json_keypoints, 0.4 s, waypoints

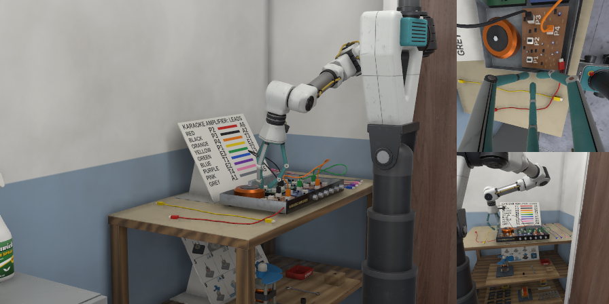R 467 -140 934, 22 -6 -97, -87 45 -23, 19, tips 0 -16 200, 14 8 199, -14 8 200. Base. Camera -606 1649 1345, 55 -82 -15, -83 -56 0
{"arm": {"points": [440.8, -132.1, 1050.5, 484.5, -148.3, 938.2, 450.4, -130.7, 929.3], "thumb": [0.0, -16.4, 199.7], "index": [14.1, 7.9, 199.4], "middle": [-13.6, 7.8, 199.6]}, "base": [0.0, 0.0, 0.000]}

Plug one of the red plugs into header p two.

{"arm": {"points": [406.8, -80.9, 1013.5, 424.7, -128.0, 902.8, 401.1, -97.6, 893.2], "thumb": [0.0, -16.7, 199.5], "index": [14.4, 7.9, 199.4], "middle": [-14.3, 8.0, 199.4]}}
